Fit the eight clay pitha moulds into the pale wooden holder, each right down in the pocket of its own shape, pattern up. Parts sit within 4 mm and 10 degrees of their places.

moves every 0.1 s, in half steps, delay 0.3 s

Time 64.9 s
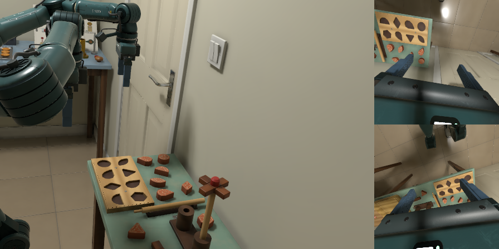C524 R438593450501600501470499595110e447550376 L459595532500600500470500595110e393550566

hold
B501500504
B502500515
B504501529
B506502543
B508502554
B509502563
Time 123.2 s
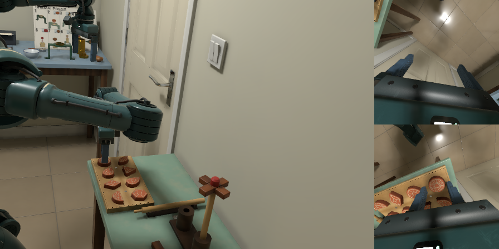C524 R453652504501600501476499597049e486585437 L412595584500600500426500567110e338550580

R428428469497502501539
R436440471e499466521 Le498500499
R453452477500502500500
R475472487
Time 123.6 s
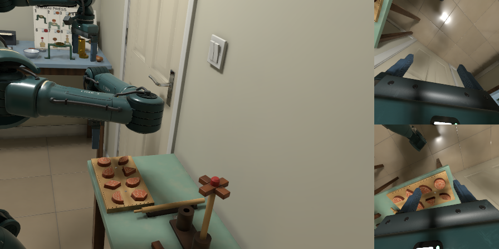C524 R443636500501600501477499597084e486579437 L412595584500600500426500567110e338550580

R491488497
hold
R499498502
hold
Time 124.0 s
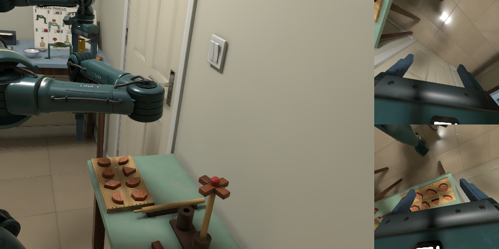C524 R435627496501600501478499598110e486573441 L412594584500600500426500567110e338550580

hold
hold
hold
hold
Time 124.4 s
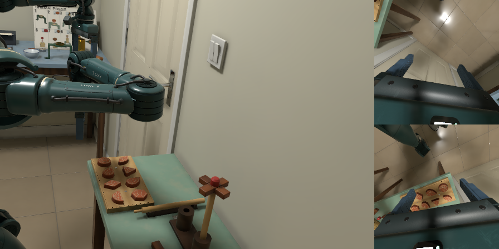C524 R434626496501600501478499598110e486573441 L412594584500600500426500567110e338550580

hold
hold
hold
hold
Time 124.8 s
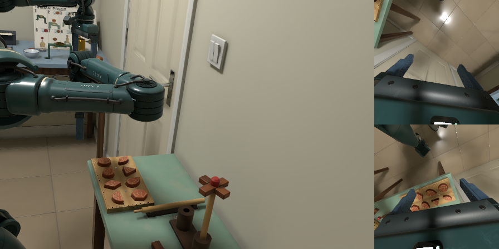C524 R434626496501600501478499598110e486573441 L412594584500600500426500567110e338550580

done
